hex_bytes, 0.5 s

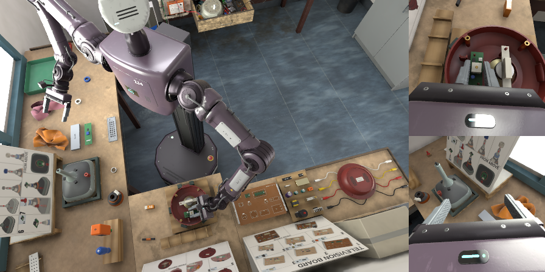R -765 951 565, -35 57 -74, -90 0 43, 110. L -104 1209 134, -70 69 -18, -24 0 97, 26. Base. Camera 1255, -3 91 42, 100 3 0

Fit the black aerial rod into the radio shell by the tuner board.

7FF7FF7FB80080080000099E7CE79B7E17F181AD1F800800800
